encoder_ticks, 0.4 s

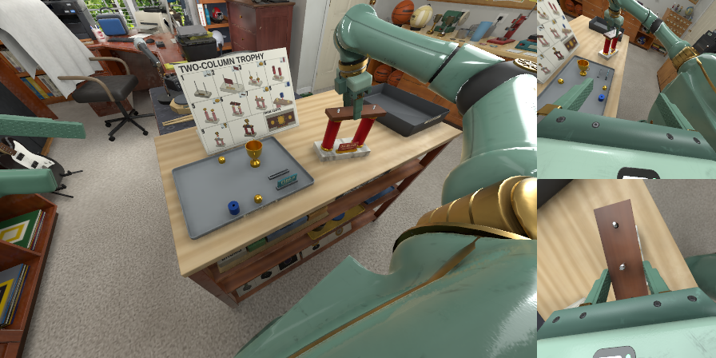R joints 113 75 -92 87 132 -143 -1, 455 -567 172, -14 -30 -94, -90 43 0, 55. L joints 71 32 -26 112 -94 96 -45, 429 59 328, -17 -92 -36, -98 12 15, 110. Torso joints 245. Camera 169 -44 456, 54 -38 -76, -58 -82 0
3329,2904,1007,3042,3547,426,2039,55,2860,2415,1748,3326,979,3142,1534,110,245

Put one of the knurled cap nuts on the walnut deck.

3321,2905,1008,3044,3538,437,2033,68,2860,2415,1747,3325,979,3143,1532,110,245
